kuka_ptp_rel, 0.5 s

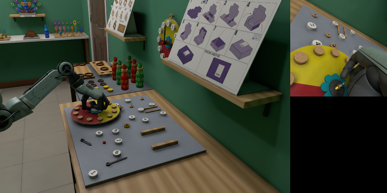R joints 16 -2 123 -25 -92 37, 482 -186 43, 0 0 -100, 51 -86 0, 27, tips 22 25 129, 22 90 131, 8 53 88, -13 48 79. Torso joints 605. Base. Camera -303 -932 610, 79 45 -42, 51 -86 2

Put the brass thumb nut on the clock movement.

PTP_REL {A1 2.16, A2 3.31, A3 5.44, A4 2.18, A5 -6.32, A6 -7.13}
GRIP(23.9)
SET_thumb({thumb_x 0.0, thumb_y 0.9, thumb_z 0.0})
SET_index({index_x -0.4, index_y -1.3, index_z -0.1})
SET_middle({middle_x 0.0, middle_y -0.7, middle_z 1.1})
